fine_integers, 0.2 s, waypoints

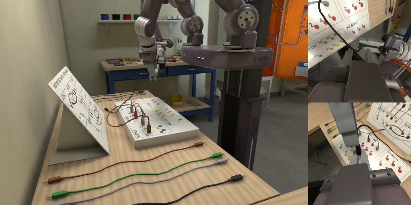R 331 -64 1020, 40 71 -58, 87 -49 0, 12. L 342 -28 1060, -29 -50 -82, -40 -72 57, 40. Base. Camera 635 876 1210, -29 -90 -31, -95 32 -3
33050,-6386,101976,-21085,-12253,-10906,1173,34174,-2834,106011,24633,-6445,-2105,3973,0,0,0

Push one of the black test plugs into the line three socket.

33061,-6401,101977,-21075,-12251,-10913,0,34336,-4031,104633,24611,-6549,-2154,3973,5,-8,-2
